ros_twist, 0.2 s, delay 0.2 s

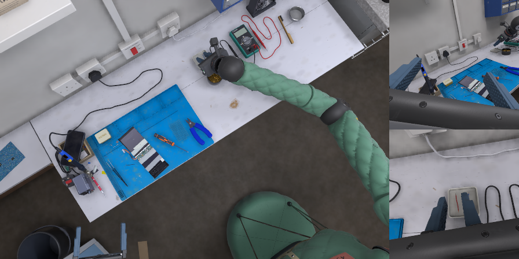R 965 -91 821, 68 9 -72, 12 -99 -1, 26. L 603 493 1032, 86 -50 -7, -48 -76 -43, 110. Camera 603 171 1804, 13 -8 -99, -54 -84 -1

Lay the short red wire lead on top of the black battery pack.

right_twist: {linear: {x: 0.000, y: 0.001, z: 0.000}, angular: {x: 0.00, y: 0.00, z: 0.00}}
right_gripper: {position: 0.026}
left_twist: {linear: {x: -0.001, y: 0.001, z: 0.000}, angular: {x: 0.00, y: 0.00, z: 0.00}}
left_gripper: {position: 0.110}
